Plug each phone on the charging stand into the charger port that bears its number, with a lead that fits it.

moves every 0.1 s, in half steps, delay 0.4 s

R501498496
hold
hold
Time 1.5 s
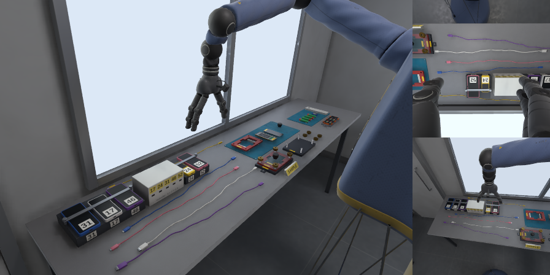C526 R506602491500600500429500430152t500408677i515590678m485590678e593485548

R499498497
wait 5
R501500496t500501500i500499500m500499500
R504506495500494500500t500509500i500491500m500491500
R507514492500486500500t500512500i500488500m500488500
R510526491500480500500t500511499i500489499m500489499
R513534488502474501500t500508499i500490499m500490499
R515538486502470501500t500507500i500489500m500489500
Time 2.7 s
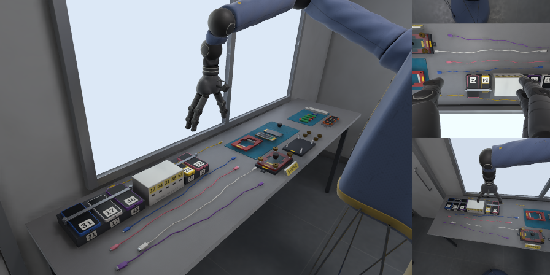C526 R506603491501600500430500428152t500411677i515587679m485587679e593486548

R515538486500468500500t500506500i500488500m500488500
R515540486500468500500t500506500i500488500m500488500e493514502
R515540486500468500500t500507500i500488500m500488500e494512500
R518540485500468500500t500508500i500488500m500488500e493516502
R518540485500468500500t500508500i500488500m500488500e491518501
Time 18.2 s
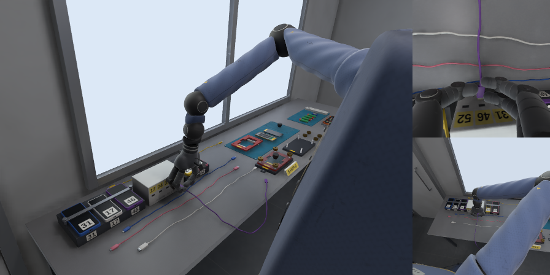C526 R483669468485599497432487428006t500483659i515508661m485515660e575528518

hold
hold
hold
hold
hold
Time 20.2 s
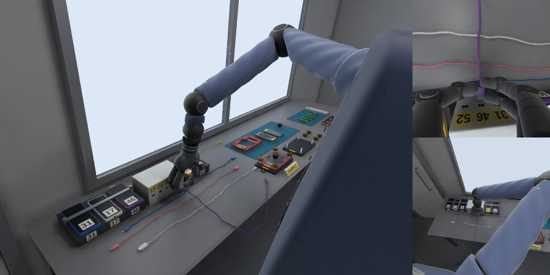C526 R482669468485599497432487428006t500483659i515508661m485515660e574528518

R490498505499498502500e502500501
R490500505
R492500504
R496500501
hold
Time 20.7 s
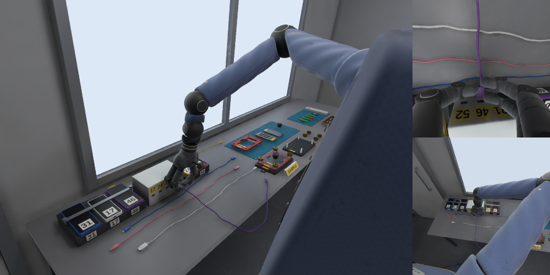C526 R480669470482598496433485427006t500483659i515508661m485515660e576528518

hold
R497498501t500507497i500492496m500495498
R495498502t500513493i500488493m500490495
R495498502t500519488i500482488m500485491
R492496504t500520487i500481487m500483490
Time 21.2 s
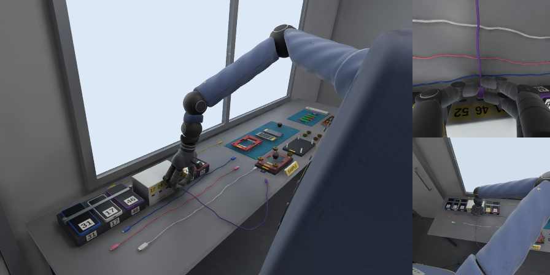C526 R479669471482598495433484427006t500483659i515508662m485515660e575529518

R492496506
R490498505t500520487
R490498505i500482488
hold
hold
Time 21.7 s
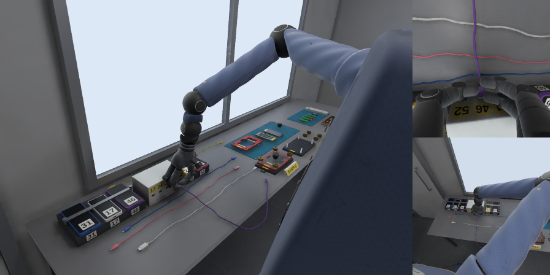C526 R478669471482598495433485427004t500484658i515506661m485515660e575529518

Rm500482490
hold
hold
hold
hold
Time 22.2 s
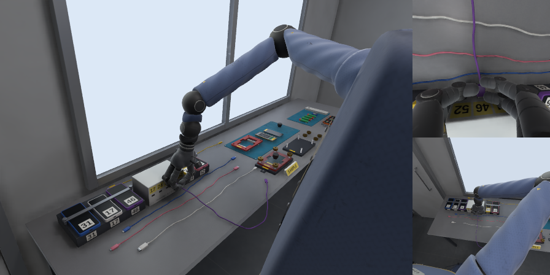C526 R478669472482598495433485427004t500484659i515506661m485515660e575529518

R496496501t500518488i500485489m500484491
R498496499502500501500t500509494i500496494m500492495
R499498496504500499500t500498499i500509497m500501498
R503498491510500497500t500494501i500513499m500505500
R507496487512498496500t500493501i500512499m500506500
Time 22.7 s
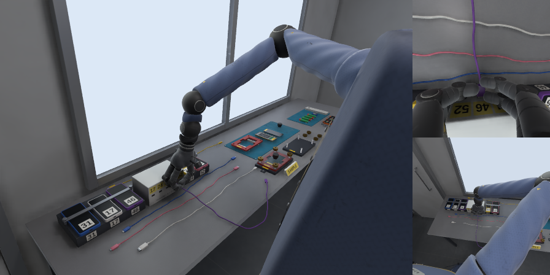C526 R478669472482598496433485427004t500484659i515506661m485515661e575529518

R508496484512498496500t500495501i500508501m500504501
R508496484510500495500i500502500
R504496482508500496500
R496496486t500501500e477492492
R491498490t500501500e483496494
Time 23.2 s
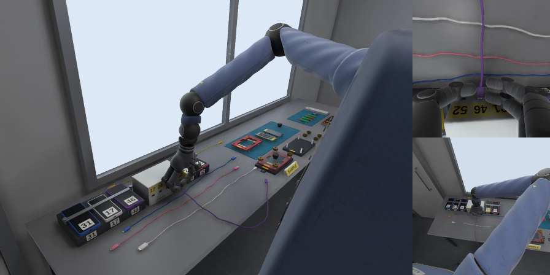C526 R479669470484599503434492426020t500478659i515520660m485520660e569527516

R488496498e491502497
R490496505e498504499
R486496510e500502500
R483496513e498502499
R480496514e501508503
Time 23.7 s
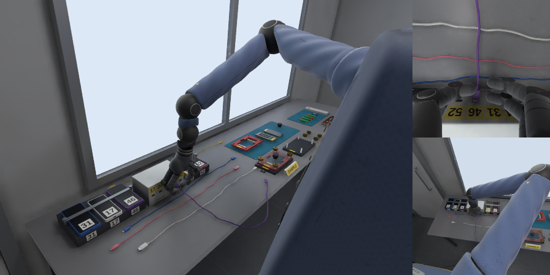C526 R478669468486599507433496426020t500478659i515520660m485520660e563525514

R480496514e503508503
Re500502500
hold
R488496509
R497496501t500499502
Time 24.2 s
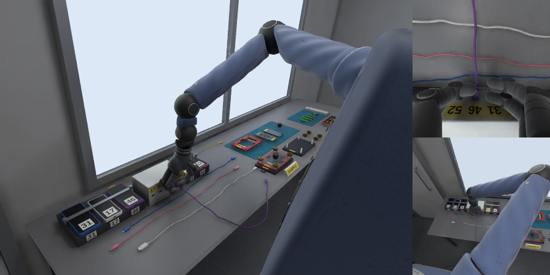C526 R477669469487599506433496426019t500479658i515520660m485520660e563526514

R506492496500496500500
R514488490499498497500
R520476486496500492500t500499501
R518464485496500488500t500500499
R514464490496498488500
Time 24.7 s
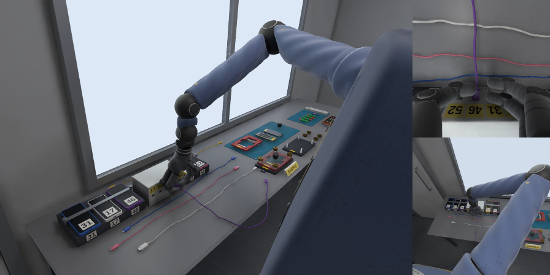C526 R477669469486599507433496426019t500479659i515520660m485520660e563525514

R509474493495500490500e492480493
Re495490496
R501494498499500497500
hold
hold
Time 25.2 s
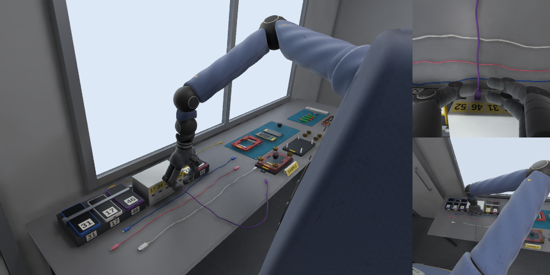C526 R482662466495600503433499426019t500479658i515520660m485520660e563520513

hold
hold
R509486505500504500500t500499500
R519472517500512500500
R535468533502520501500
R548474544503526499500
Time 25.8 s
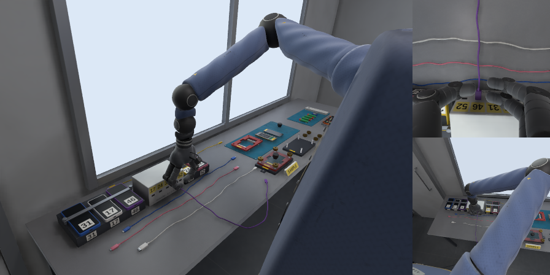C526 R482662466496600502433499426019t500479658i515520660m485520660e563519513

R555484553500532500500e571496514
R558492559500536500500e588522522
R558496559500536500500e595546525
R560498557501534498500
R560498557501534498500
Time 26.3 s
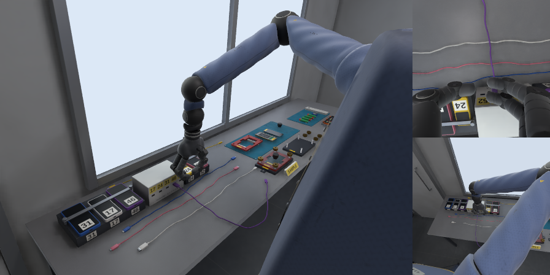C526 R493656477496600503419499441020t500478658i515520660m485520660e578516517

R559498557501536498500
R559498557503536499500e577506504
R560496557502534501500e577506499
R558496559500534500500e575510499
R557496560501536498500e568508499
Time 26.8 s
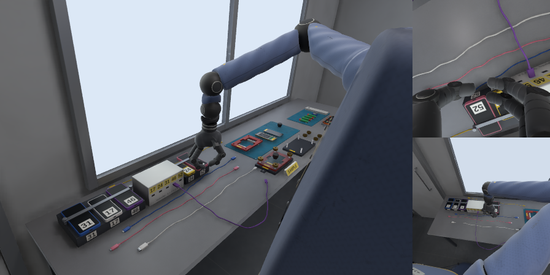C526 R509656493498600504404499472020t500478658i515520660m485520660e602524521

R553498561501536498500
R546496563501534498500
R540498567503534499500
R535496574503534499500e537510496
R530496576501534498500e527502497
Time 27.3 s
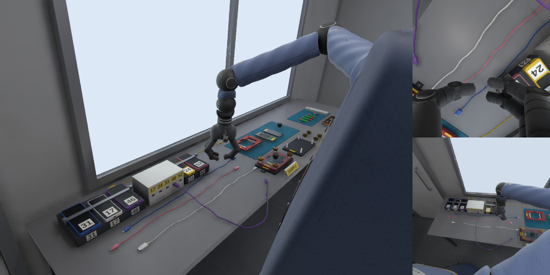C526 R525656511499600504400499506020t500478658i515520660m485520660e622525520

R526496577500536500500e516502497
R522498576502536501500
R523502574503532499500
R520520564503528499500
R516542550502524501500
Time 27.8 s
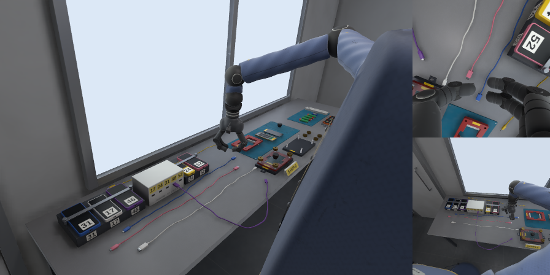C526 R535656532502600504408500539020t500478658i515520660m485520660e632527519

R511562534502516501500e485530505
R509568522502510501500e481528506
R503554510e488536504
R500534500502502501500e495542502
R501516496e504528501
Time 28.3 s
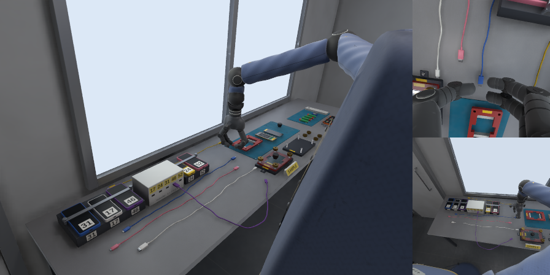C526 R540665549503600503421500561020t500478658i515520660m485520660e631532520

Re502512501
hold
hold
hold
hold
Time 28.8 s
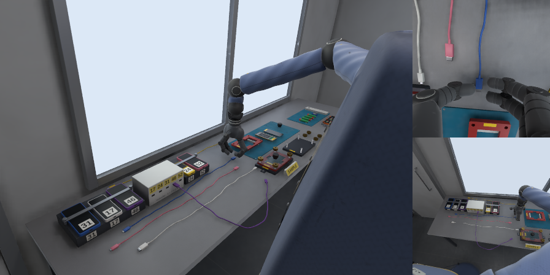C526 R540674550503600504422500563020t500478658i515520660m485520660e630539521

R501496498
R501494498
hold
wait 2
R501510490
R502524484
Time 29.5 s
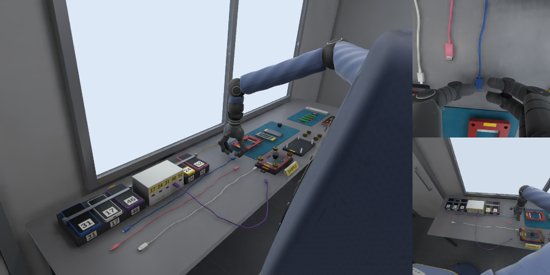C526 R540674550503600504422500563020t500478658i515520660m485520660e630539521

R501528485
R501522492
R499510496502500501500
hold
hold
R499496496t500504500i500496500m500495500
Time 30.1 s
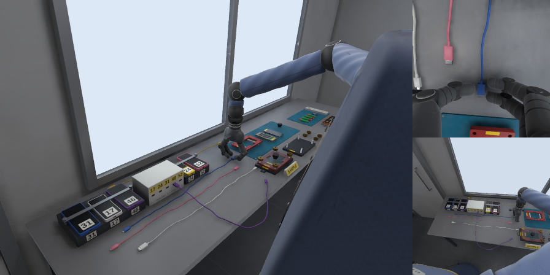C526 R540680548503600504422500563020t500478658i515520660m485520660e629542521

Rt500505500
R499492496t500505500i500495500m500495499
R501486496t500504500i500495500m500495499
R501478498t500503500i500495500m500495500
R501474498t500499500i500495500m500499500
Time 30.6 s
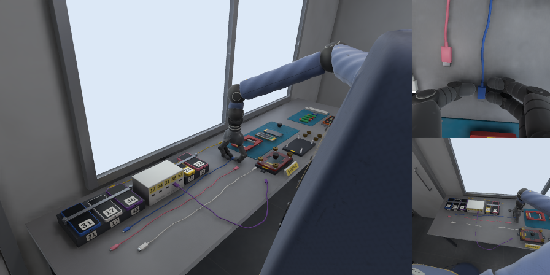C526 R540681548503600505422499563016t500480658i515518660m485518660e629542521

R499472497i500495500m500500499
R501472498i500495500m500501499
R501482498t500501500i500501500m500499500
Rt500504498i500500499m500497499
Rt500504500i500498500m500497500
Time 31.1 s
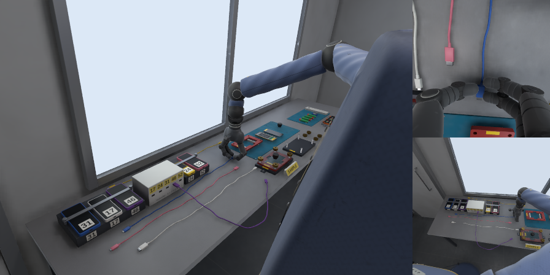C526 R540676548503600505422499563007t500483659i515511660m485514661e631540520

R501496498t500505500m500495500
Rt500496501i500508501m500505501
Rt500492500i500513500m500509500
hold
hold
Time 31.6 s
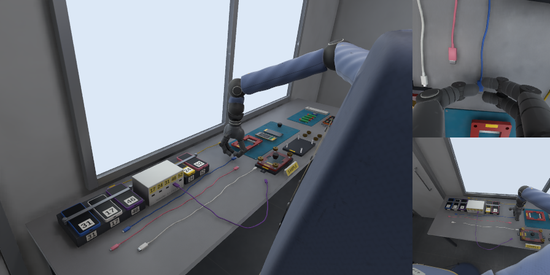C526 R540674548503600505422499563002t500486658i515508660m485512660e631539520

hold
hold
hold
hold
R501512496500504500500e493504502
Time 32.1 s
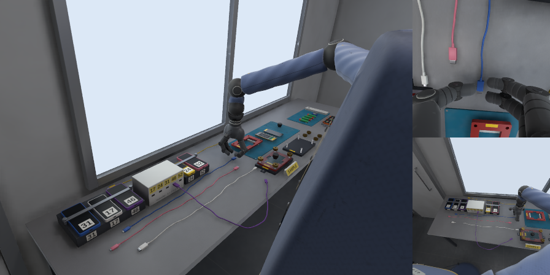C526 R540674548503600505422499563019t500479658i515520660m485520660e632539520

R504528495500506500500e489512502
R504530495e489514502
R501522496
R499510497499500502500
hold
hold
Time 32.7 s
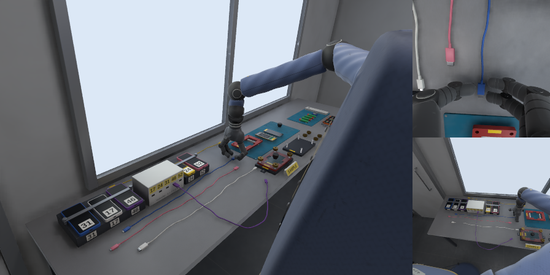C526 R541679548503600504424500565020t500478658i515521660m485520660e630541521

Rt500505500i500497500m500496500
Rt500506500i500496500m500495500
Ri500496500
Rt500504500i500496500m500495500
Rt500498500i500496501m500501500
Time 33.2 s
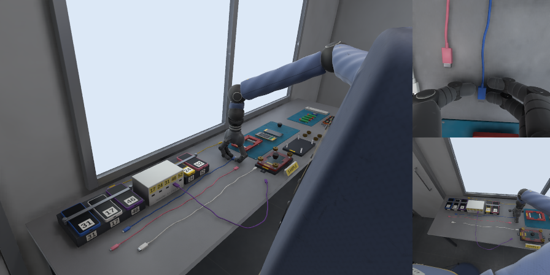C526 R541681548503600504424500565018t500479658i515520660m485520660e630542521

Ri500496501
Ri500495501
R499498497i500495500
Ri500495500
R501498498i500495500
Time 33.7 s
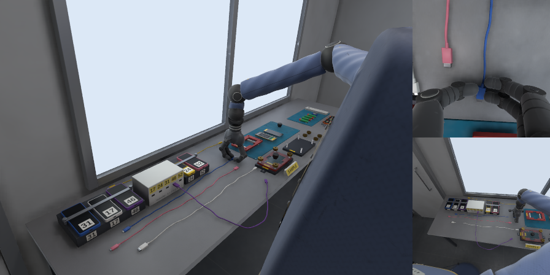C526 R541681548503600504424499565011t500482658i515514660m485517660e630542521

Ri500495500
Ri500495500
Rt500502500i500499500m500499500
Rt500504499i500499499m500497499
Rt500505498i500498498
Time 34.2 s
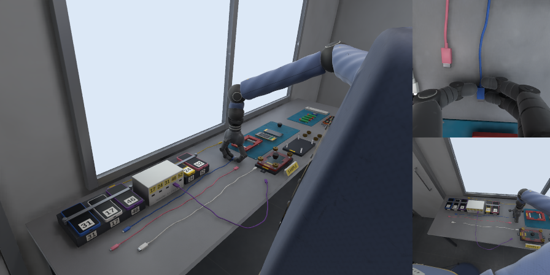C526 R541681548502600504424499565009t500481659i515507660m485518660e630542521

R501492498
R501486498m500497499
R499478497
R499474496
R501472496t500504499i500496498m500497499
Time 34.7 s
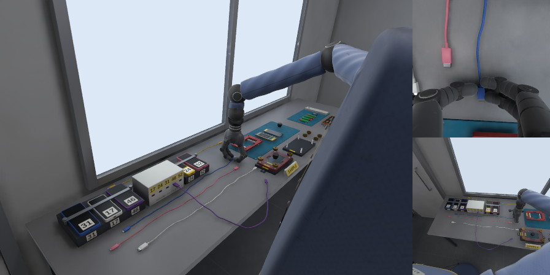C526 R541680548503600504424500565007t500482658i515507660m485517660e630541521

R501472498t500505498
R501482498m500496499
R499492497
Ri500495497
Rt500505498
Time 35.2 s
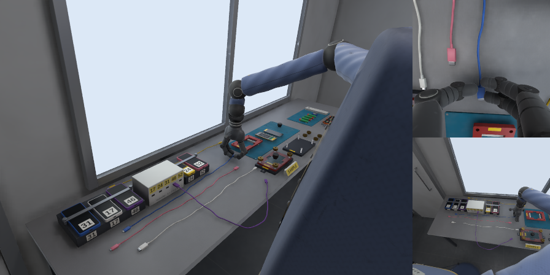C526 R541674548502600504424499565007t500483658i515507661m485516660e632539520

R501494496
R500478494
R497458490500498500500i500494497m500496498
R493434483501494498500e505472498
R488418473503490499500
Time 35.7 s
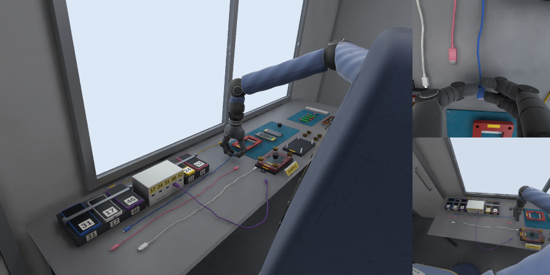C526 R541674548503600504424500565006t500483659i515508661m485515660e632539520

R481414457502482501500
R474426440502476501500
R466452427503470499500e487478502
R463478417503466499500e475484504
R461492412502464501500e471494505
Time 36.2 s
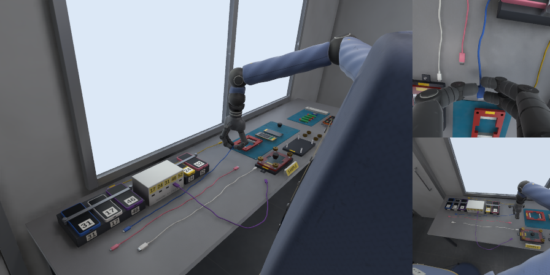C526 R538656542502600505419498558006t500483659i515507661m485515660e636532519

R463496413502464501500e473498505
R462498415499464502500e471496505
R462498415499464502500
R462496415501464503500
R458496415501464503500
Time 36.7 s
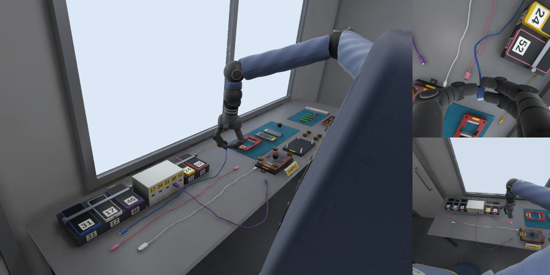C526 R528650520499600509404496529006t500483659i515507661m485515660e630528520

R454498420501464503500e454496505
R448498424501464503500e446496504
R445498428501464503500e444496503
R440498428501464504500e436502501
R438496429499464504500e437502499
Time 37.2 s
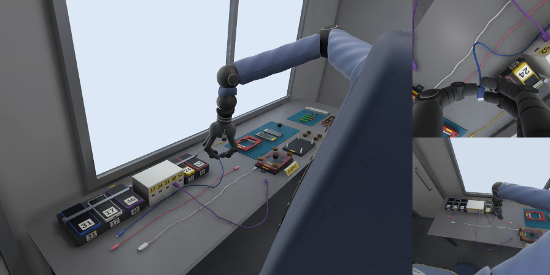C526 R517650497494599509400494494006t500483659i515507661m485515660e616527521

R439498432499466504500e436500496
R438498434501466504500
R437496433501464504500
R438504434499464504500e437508493
R443512438499468504500e439510491
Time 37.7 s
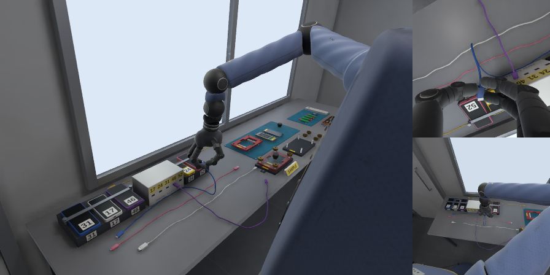C526 R500651478489599507408492461006t500483659i515507661m485515660e596525521

R454536450499474504500e446528491
R465560462499480502500
R471568479499486502500
R477560494501492503500
R477540505501496503500
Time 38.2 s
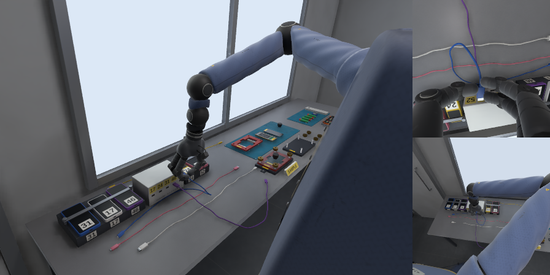C526 R484655462484599502425490434006t500483659i515507661m485515660e577527518

R479518512499498502500
R487504508
hold
hold
R501496498
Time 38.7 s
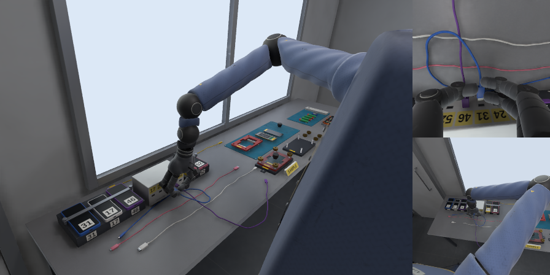C526 R476669461484599501431489429006t500483659i515507661m485515660e569537517

hold
hold
hold
hold
hold
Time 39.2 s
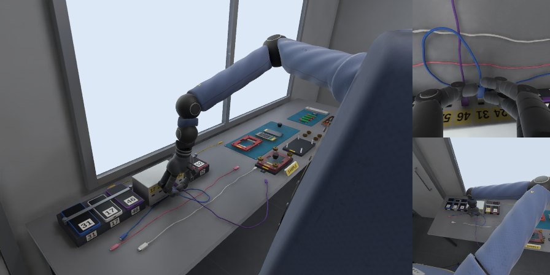C526 R476669462483599501431489429006t500483659i515507661m485515660e569538517

hold
hold
hold
hold
hold
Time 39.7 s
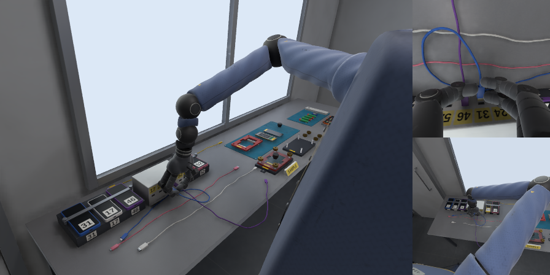C526 R476669462483599501431489429006t500483659i515507661m485515660e569538517

hold
hold
hold
hold
R499498497
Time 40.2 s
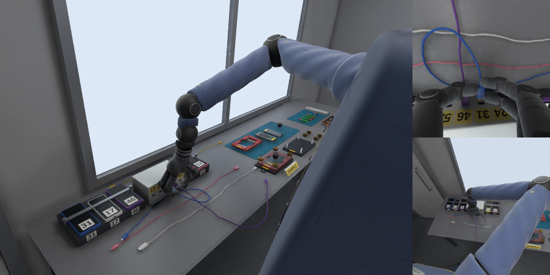C526 R476669462483599501431489429006t500483659i515507661m485515660e569538517

R493498502e496496499
R488498504500498500500
R488498504
R492502504
R495502502
